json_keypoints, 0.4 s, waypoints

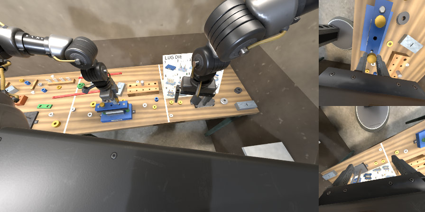R 374 -96 298, 0 0 -100, 0 100 0, 110. L 409 292 177, 1 -3 -100, 97 24 0, 26. Base. Camera 114 8 699, 48 6 -88, 12 -99 0
{"right": {"points": [374.0, -95.6, 417.9, 373.9, -160.6, 298.0, 374.0, -30.6, 297.9]}, "left": {"points": [408.5, 295.8, 297.3, 432.0, 297.2, 177.3, 386.9, 286.3, 177.3]}, "base": [0.0, 0.0, 0.000]}

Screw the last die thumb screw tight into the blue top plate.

{"right": {"points": [374.5, -95.8, 417.8, 374.4, -160.8, 297.8, 374.4, -30.8, 297.8]}, "left": {"points": [409.0, 295.8, 290.8, 419.9, 294.2, 170.9, 400.0, 289.4, 170.9]}, "base": [-0.3, 0.0, 0.000]}
